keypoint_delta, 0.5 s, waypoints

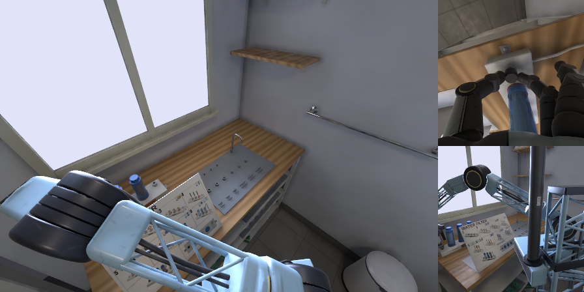R -591 745 334, 9 99 11, -45 -6 89, 22, tips 0 -23 175, 30 95 176, 0 22 177, -30 95 176. Base. Camera 1637, 0 64 77, 100 0 0

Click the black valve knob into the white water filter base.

R500520500493500512506501486t500536481i500501500m500446465r500499500 B500500500
